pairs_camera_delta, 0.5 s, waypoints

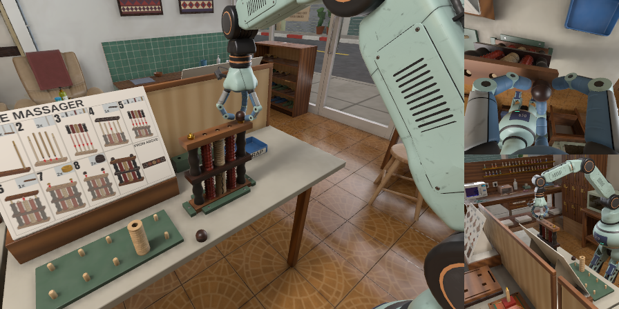R 26 -109 709, 2 85 52, 96 -16 22, 37, tips 0 -26 132, 23 13 132, -23 13 132. Base. Camera 1360, -2 -85 -53

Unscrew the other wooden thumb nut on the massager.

position x=+0 y=+1 z=-1 rotation rx=+1.7 ry=+50.8 rz=+31.1 grip=-10 thumb thumb_x=+0 thumb_y=+3 thumb_z=+0 index index_x=-6 index_y=-4 index_z=+0 middle middle_x=+5 middle_y=-3 middle_z=+0 | base forward=+0 left=+0 turn_left=+0.0
